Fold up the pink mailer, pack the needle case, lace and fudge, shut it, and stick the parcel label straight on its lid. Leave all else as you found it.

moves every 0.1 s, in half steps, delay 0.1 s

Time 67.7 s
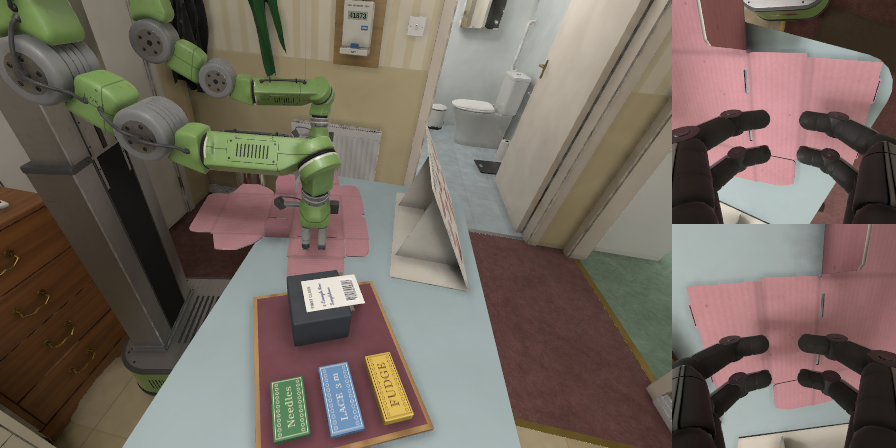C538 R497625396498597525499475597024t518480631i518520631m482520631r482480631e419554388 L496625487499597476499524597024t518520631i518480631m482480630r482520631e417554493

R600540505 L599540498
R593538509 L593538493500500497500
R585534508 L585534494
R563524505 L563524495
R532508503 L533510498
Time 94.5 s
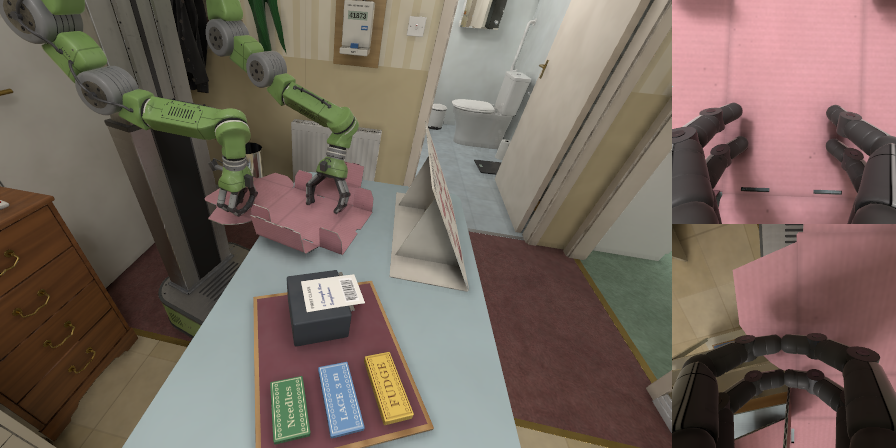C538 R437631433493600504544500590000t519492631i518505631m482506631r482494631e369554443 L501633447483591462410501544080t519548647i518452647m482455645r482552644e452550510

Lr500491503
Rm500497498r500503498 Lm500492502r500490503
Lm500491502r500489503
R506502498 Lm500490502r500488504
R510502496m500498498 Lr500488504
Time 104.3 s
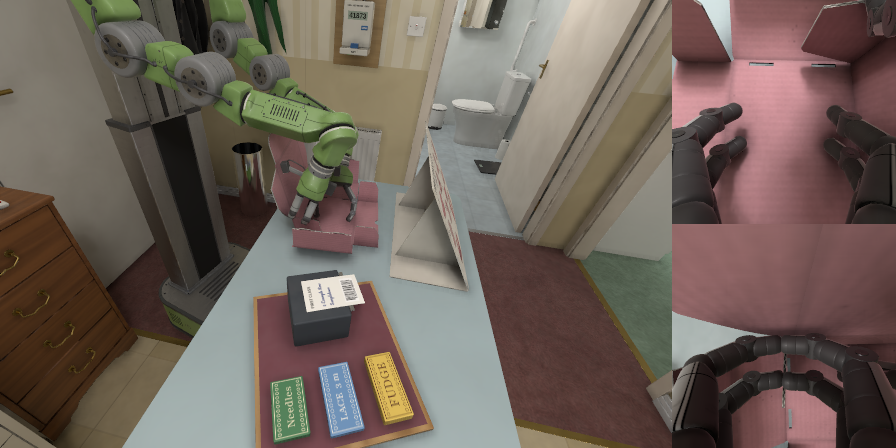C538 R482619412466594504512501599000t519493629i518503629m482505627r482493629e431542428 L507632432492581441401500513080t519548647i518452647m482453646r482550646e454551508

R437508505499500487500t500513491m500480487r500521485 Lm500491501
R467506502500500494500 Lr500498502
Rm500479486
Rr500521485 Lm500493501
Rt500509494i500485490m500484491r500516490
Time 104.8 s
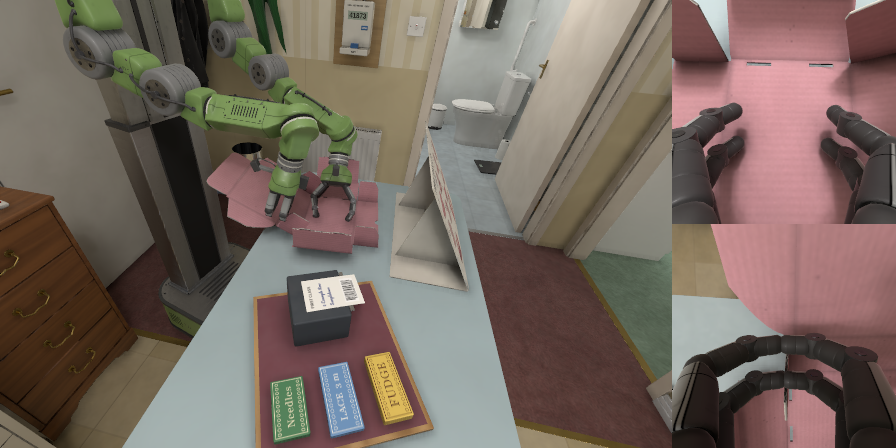C538 R470619413477597503512500599000t519493629i518503629m482505629r482495629e412549432 L506632432492581441401500513080t519548647i518452647m482451646r482547646e454551508

Rt500505497i500491494m500490495r500510494 Lt500499500i500501500m500496501r500497502
R504496499t500500499i500498498m500497498r500504498 L487528506t500494497i500507496m500506497r500492496
R502482499t500499500i500500499m500499500r500502499 L487504506t500489491i500512489m500512490r500487489
R500468500 L490478506t500489489i500513486r500487487
R496462501500502500500m500499499r500502498 L495448504t500488487i500511488m500515488r500488488
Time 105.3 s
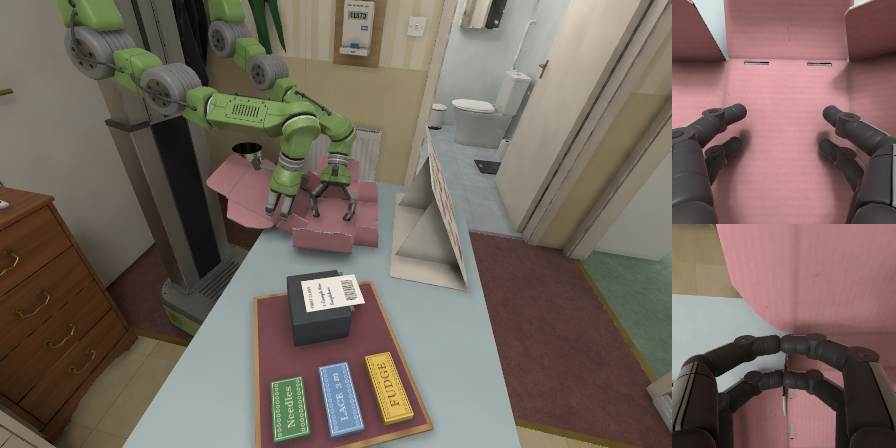C538 R470617412476597503512500599000t519492630i518504630m482505629r482493631e412548432 L506632433492581442401500514066t519541643i518460642m482453643r482541642e452552509

R507452502493522498500t500498500i500502500m500502500r500500499 L497428518501514489500t500491492i500511494m500512492r500490494
R527444500486552496500t500492501i500510501m500510501r500491500 L499420541504532478500i500510498m500512495r500490497
R552446508483572493500t500487501i500517501m500517501r500484500 L502418554506544471500i500506499m500511498r500494499e479486524
R564462518482580492500t500488500i500516501m500516501r500485500 L506418556508546469500t500497499i500506499m500506499r500494499
R570480531482580492500t500493500m500510500e542476506 L509422559510548469500t500494500i500504500m500505500r500496500
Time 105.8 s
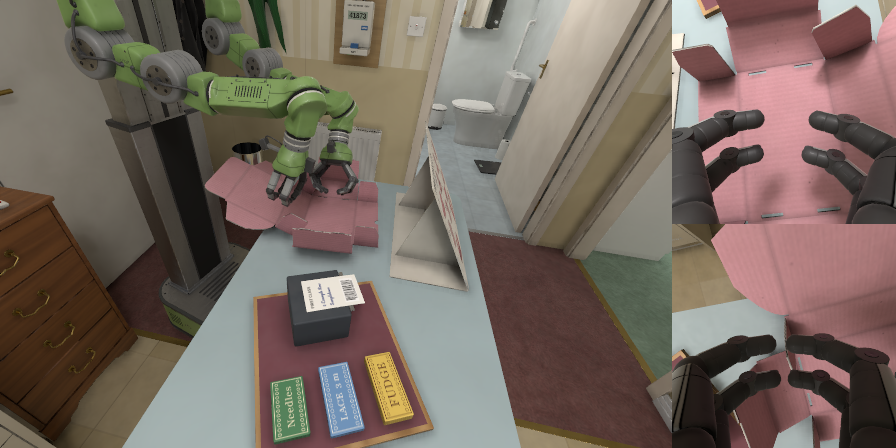C538 R476605413479598502542507591013t519484631i518513630m482514630r482486630e415540431 L506615439493583445406512531036t519528631i518476631m482475631r482524631e447548514

R568492541484580490500t500498500i500504500m500503500r500497500e539488511 L509422561512548471500t500495500i500501500m500501500r500499500
R565500547487580488500 L510434571512548471500t500495498i500505497m500506497r500495497
R563502551488580486500t500501500i500499500m500499500 L509450583513550472500t500499500i500501500m500501500r500499500
R563502551488578486500r500501500 L511472591514550474500t500499499i500504499m500504499r500496499
R565500549490580485500t500501500m500499500 L515486596516550475500t500494498i500510497m500510497r500490497
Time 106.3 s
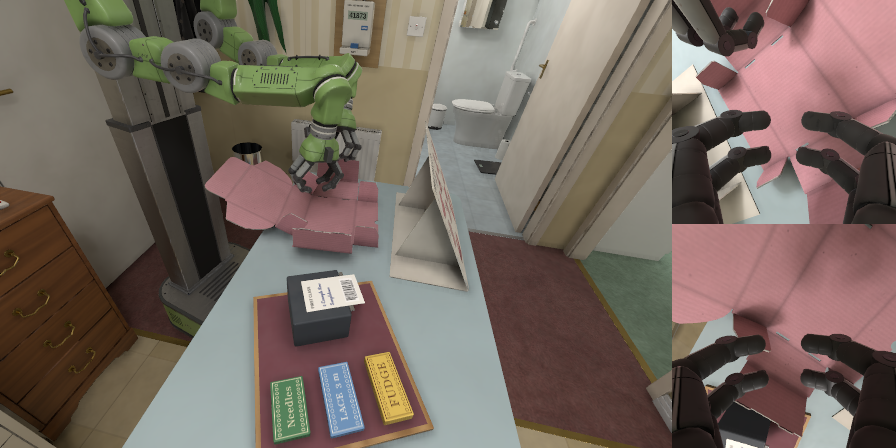C538 R494603422488599501591511539029t519477631i518522631m482523631r482477630e425535434 L508598457495590456432530567024t519522630i518481629m482481629r482519629e442543520

R565504549491580484500e533494519 L518496599517550477500t500500501i500499501m500500501r500501501e502498509
R562506549493580483500t500501500i500499500m500499500r500501500 L518500599518550478500t500500502m500496502
R561510551497580481500 L518500599518552481500t500501502
R558512553498580480500 L516500597520552483500
R555522556501578480500 L516500597521552484500
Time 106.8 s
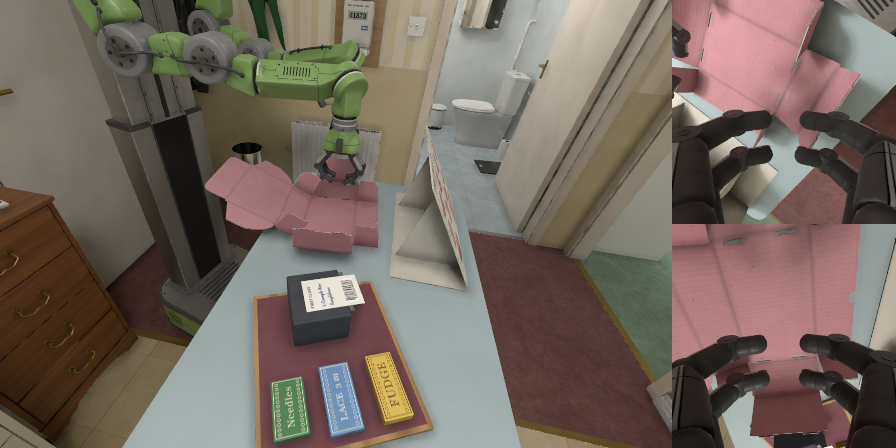C538 R512604435500600497595499469027t519479631i518521631m482522630r482478630e435532440 L513596482498595470474529592023t519520631i518481630m482481631r482519630e441543524

R550526557503578479500 L516500597522552486500
R547530557506578479500 L518498599523552487500
R547532557509578476500 L516500597523552490500
R547532557511578477500 L516500597523552493500
R546532558514578477500 L515498596524552494500
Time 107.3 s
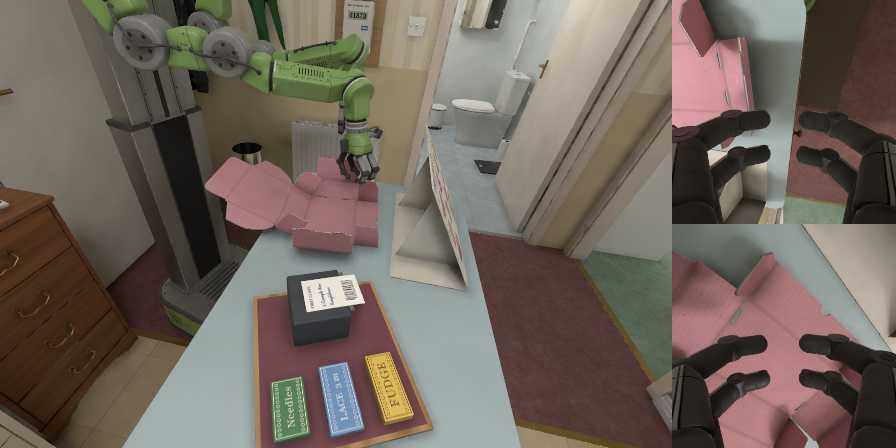C538 R526610450514599496552489415026t519479631i518521631m482521630r482479630e442530447 L518596507499599488521512597023t519520631i518480631m482480631r482520630e443545527

R546532558519576476500 L511498570519538497500
R545534557520574474500 L504498531510518499500
R532522539515554481500
R513508518
Re503500500 Le507512499
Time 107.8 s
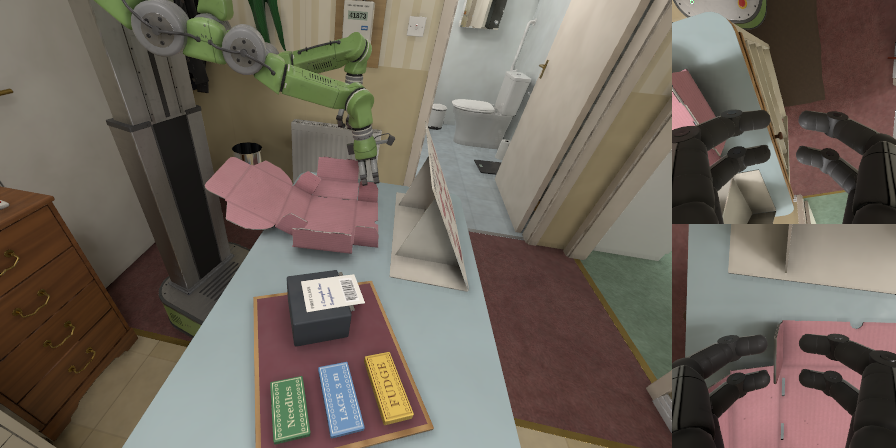C538 R538618464529596496488499401026t519479631i518521631m482521630r482479630e449529454 L521596522500600500546501589023t519520631i518480631m482480631r482520630e445546528

R495500497500500497500
L497498500
hold
R497498500
hold
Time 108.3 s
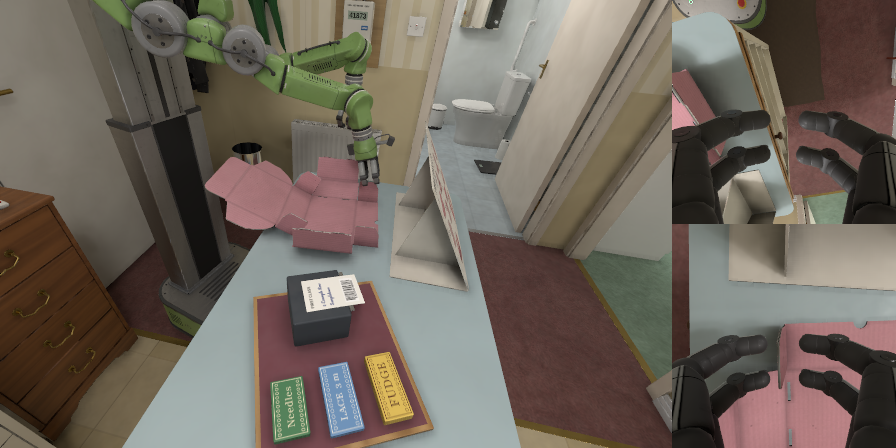C538 R538619464530595496487500401026t519479631i518521631m482521630r482479630e449529454 L521596522500600500546500589023t519520631i518480631m482480631r482520630e445548528

hold
L497500497
hold
hold
hold
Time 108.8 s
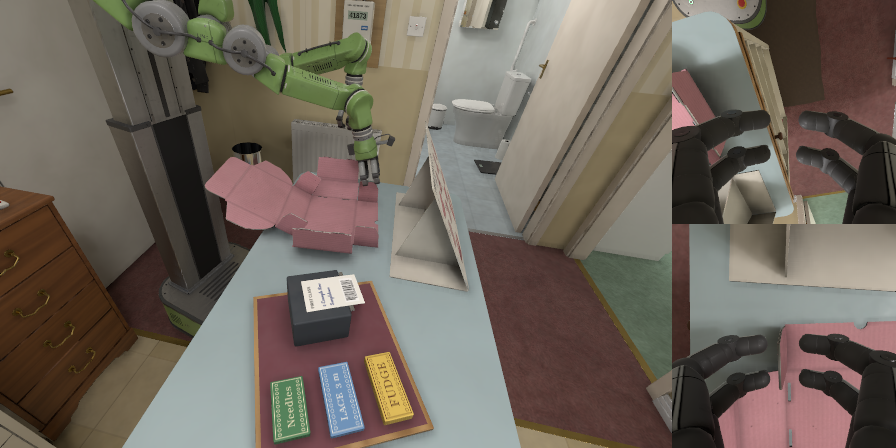C538 R538619464530595496487500401026t519479631i518521631m482521630r482479630e449529454 L521597521500600500546500589023t519520631i518480631m482480631r482520630e445548528

R494504502501500492500e477534499
R491510505498500483500t500502498i500495498m500496498r500504498
R484516506497500479500t500502500i500498500m500498500r500502500
R487512506497498479500t500502499i500496499m500496499r500504499
R490520501498498486500t500506498i500490496m500490496r500510496
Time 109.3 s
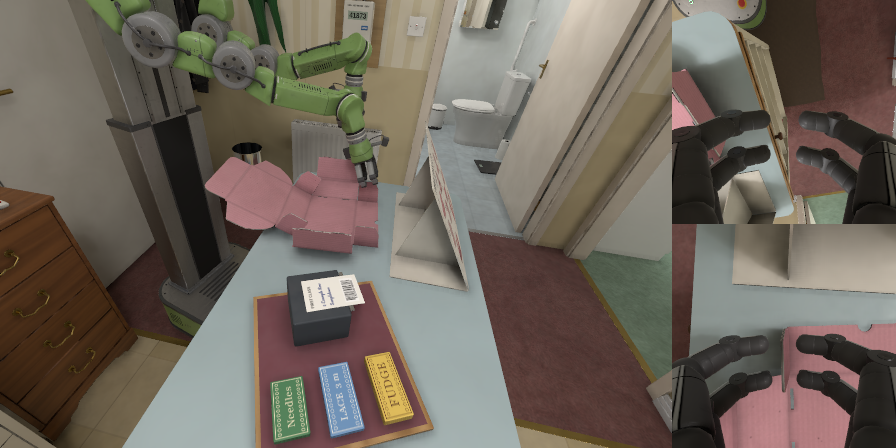C538 R537621465540591495487500401022t519481630i518518630m482519630r482481630e441538454 L521597522500600500546500589023t519520631i518480631m482480631r482520630e445548528

R495526497t500503501i500498501m500497501r500503501
R497532497t500503499i500495498m500495498r500505498
R499530496t500499502i500503503m500503503r500497503
R498530494t500500501
R495528494i500503502
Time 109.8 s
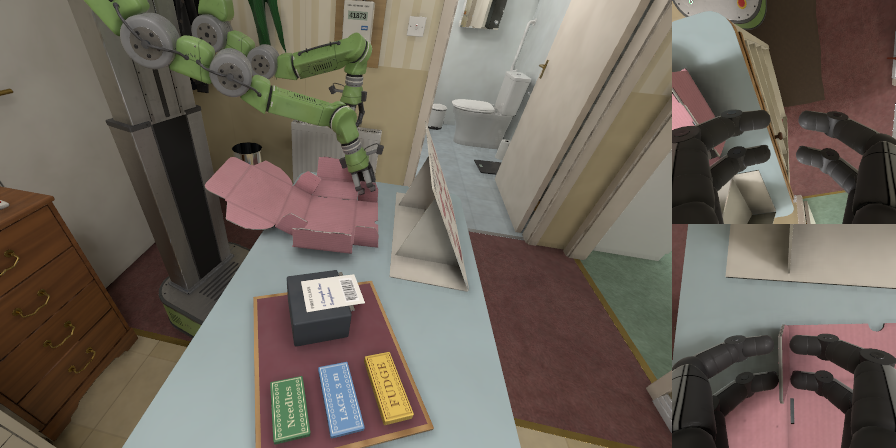C538 R537628465544589495488500401013t519484630i518513629m482514629r482486629e439542454 L521597522500600500546500589023t519520631i518480631m482480631r482520630e445548528

R495516497
hold
R497498500
Rt500504500i500497500m500497500r500503500
Rt500506500i500495500m500495500r500505500
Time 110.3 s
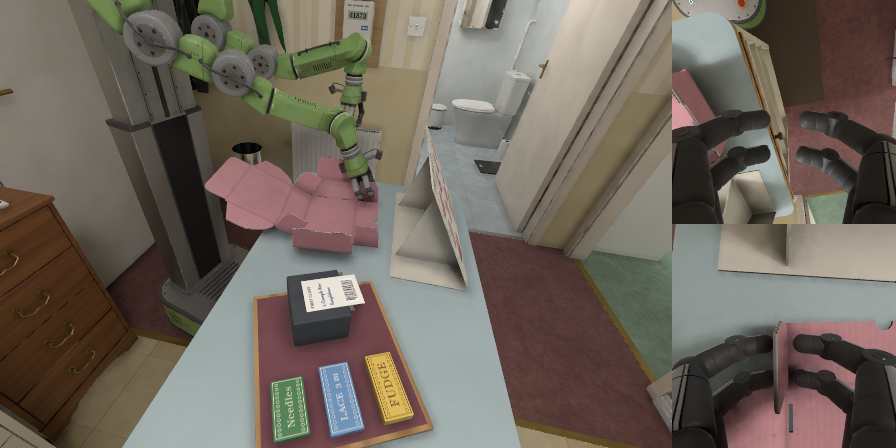C538 R537631464544589495488500401015t519484631i518516631m482516631r482484631e440542454 L521597521500600500546500589023t519520631i518480631m482480631r482520630e445548528

Ri500495500m500495500r500505500
Rt500504500i500495500m500495500r500505500
Rt500503500i500495500m500495500r500505500
Rt500503500i500495500m500495500r500505500
Rt500499500i500495500m500499500r500505500
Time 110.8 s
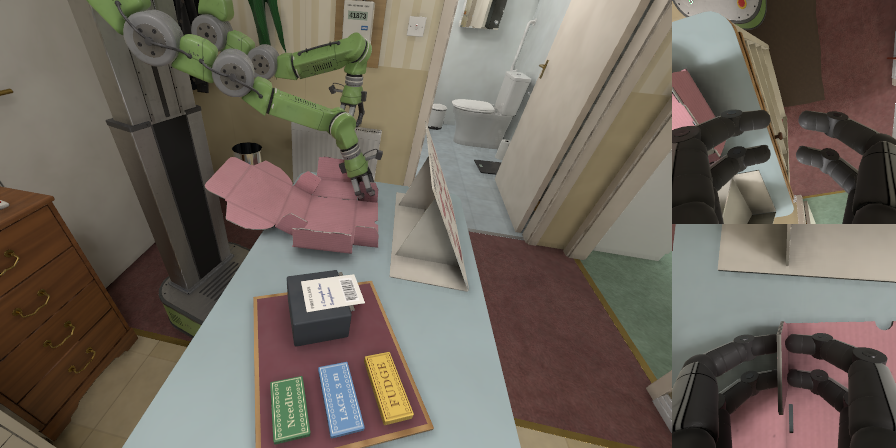C538 R537631464544589495488500401001t519491631i518508631m482509631r482491631e440542454 L521597522500600500546500589023t519520631i518480631m482480631r482520630e445548528

Rt500502498i500496497m500495497r500504497
Rt500508494i500488491m500487491r500511492
Rt500513490i500482485m500480485r500518485
Rt500513490i500481485m500480485r500519485
Rt500512492
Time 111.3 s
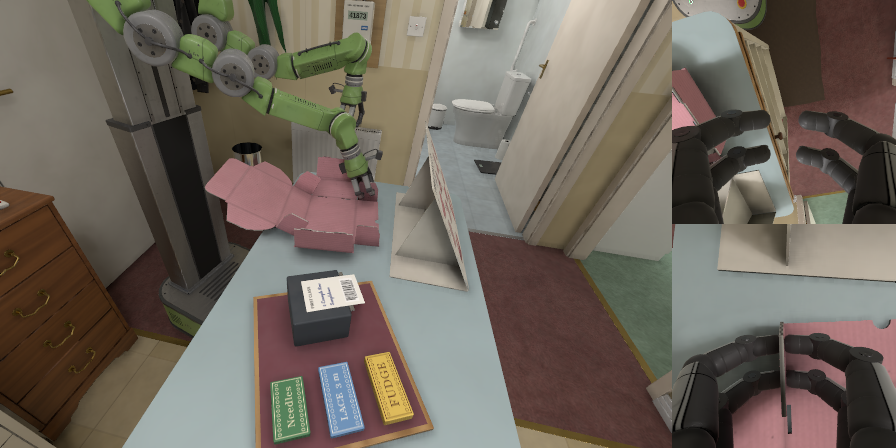C538 R537632464544589495488500401000t519493629i518507630m482507630r482493630e440542454 L521597522500600500546500589023t519520631i518480631m482480631r482520630e445548528

hold
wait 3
R493496498
R490494498
hold
hold
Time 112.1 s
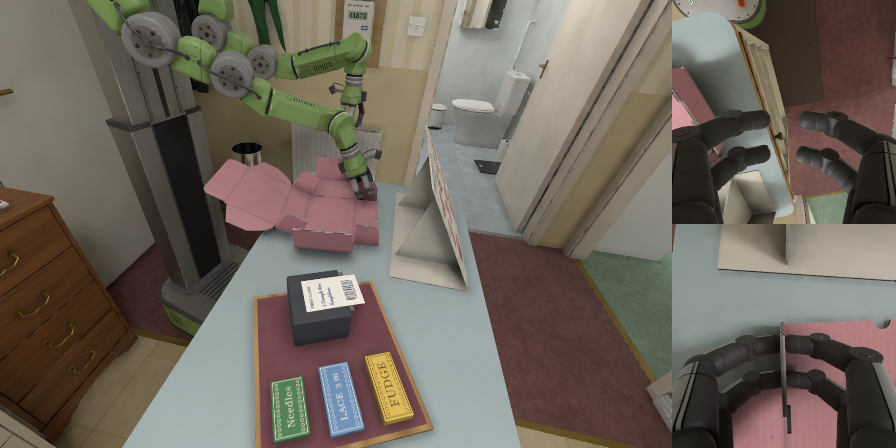C538 R536631464545589495488500401000t519493629i518507630m482507630r482493630e439543454 L521597522500600500546500589023t519520631i518480631m482480631r482520630e445548528

hold
hold
B500495506
B501485521
B502472540
B503464552
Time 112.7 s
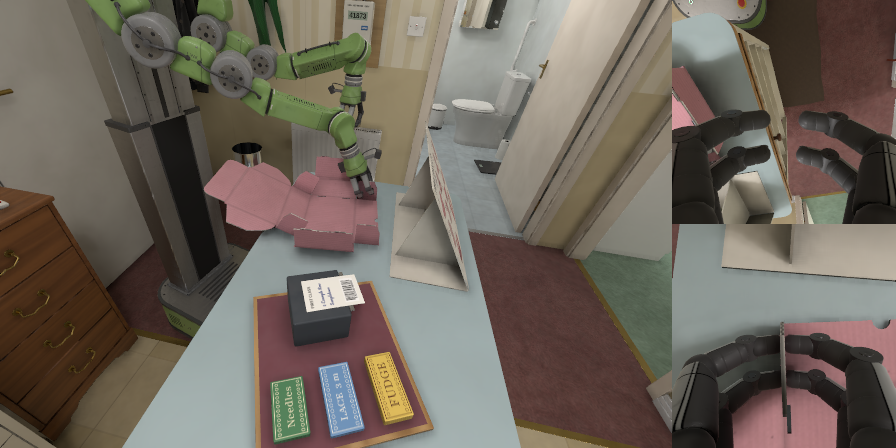C538 R536631466544589495490500400000t519493629i518507630m482507630r482493630e439543453 L520597523500600499544501590023t519520631i518480631m482480631r482520630e443548527

B502463553
B502469544
B501482526
R502500509500500500500 B499489514
R504502510 B495484518
